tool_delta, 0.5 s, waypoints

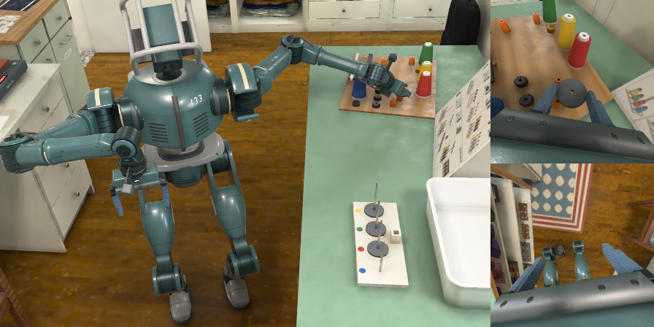R -335 959 1023, 0 100 0, -97 0 -23, 110. L 501 1084 1705, 60 65 48, 62 1 -79, 55. Base. Camera 1168, -4 63 77, 100 7 0

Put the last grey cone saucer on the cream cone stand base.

R500500500 L416614362483499514490
